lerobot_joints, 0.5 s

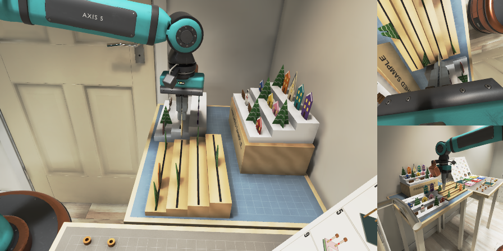R joints -30 6 96 0 78 -72, 630 334 130, 0 0 -100, -98 -22 0, 1. Camera 837 -243 475, -26 81 -53, 95 32 2
{"j1.pos": -30.4, "j2.pos": 6.4, "j3.pos": 95.5, "j4.pos": 0.0, "j5.pos": 77.9, "j6.pos": -72.2, "grip.pos": 1}

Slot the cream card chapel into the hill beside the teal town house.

{"j1.pos": -33.8, "j2.pos": 8.5, "j3.pos": 87.2, "j4.pos": 0.0, "j5.pos": 84.3, "j6.pos": -18.3, "grip.pos": 0}
